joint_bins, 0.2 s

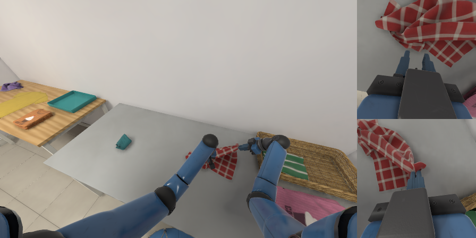R joints 37 26 86 38 -105 -79, 570 -414 931, 40 45 -80, 81 -58 7, 2. L joints -43 33 78 -3 -104 37, 501 -166 909, 13 -5 -99, -10 -99 4, 34. Torso joints 667. Base. Head 0 42. Camera 114 0 1600, 74 0 -67, 0 -100 0

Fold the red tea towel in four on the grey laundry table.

126 128 128 128 129 129 9 128 128 128 128 128 128 93 128 128 128 128 128 128
